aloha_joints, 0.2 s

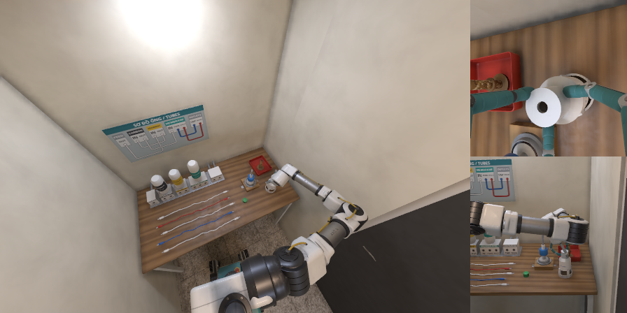R joints 45 75 -59 102 -128 63 59, 547 -464 148, 43 -21 -88, -79 39 -48, 41, tips 0 -26 199, 24 13 199, -24 14 199. Torso joints 513. Base. Camera 47 -31 1211, 59 -15 -79, -26 -97 -1
[0.779, 1.307, -1.021, 1.774, -2.240, 1.103, 1.032, 0.23, 0.000, -0.026, 0.199, 0.024, 0.013, 0.199, -0.024, 0.014, 0.199, 0.513, 0.000, 0.000, 0.000]

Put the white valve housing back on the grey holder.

[0.803, 1.305, -1.010, 1.751, -2.172, 1.142, 0.977, 0.13, 0.000, -0.007, 0.193, 0.000, 0.000, 0.190, 0.001, -0.001, 0.190, 0.513, 0.000, 0.000, 0.000]
